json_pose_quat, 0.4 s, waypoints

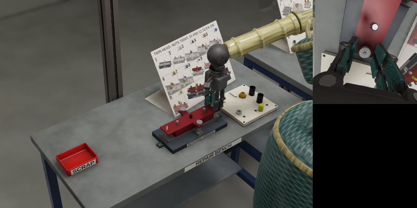R 609 -217 93, 0 0 -100, 100 -9 0, 38. Base. Camera -318 967 1211, 59 -54 -60, -68 -73 0
{"arm": {"position": [0.609, -0.217, 0.093], "rotation": [0.000, -0.738, -0.674, 0.003], "gripper": 0.038}, "base": [0.000, 0.000, 0.000]}

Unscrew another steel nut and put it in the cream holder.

{"arm": {"position": [0.610, -0.217, 0.092], "rotation": [-0.002, -0.739, -0.674, 0.003], "gripper": 0.000}}
